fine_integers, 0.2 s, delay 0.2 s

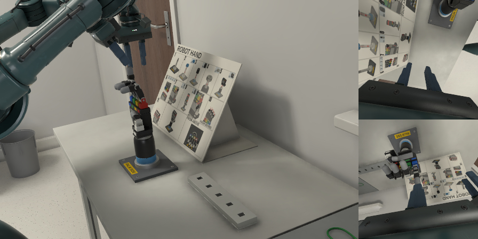R 451 -32 312, 49 -8 -87, 17 99 1, 0. L 573 136 255, 1 0 -100, -99 17 -1, 34. Base. Camera -57 -1090 567, 50 79 -36, 82 -56 -10
45101,-3247,31179,2240,26111,-511,0,57322,13631,25474,-20243,23964,-55,3408,0,0,0

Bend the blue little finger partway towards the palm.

44779,-3256,29995,2238,26080,-493,0,57310,13640,25466,-20248,23969,-54,3408,0,-2,0
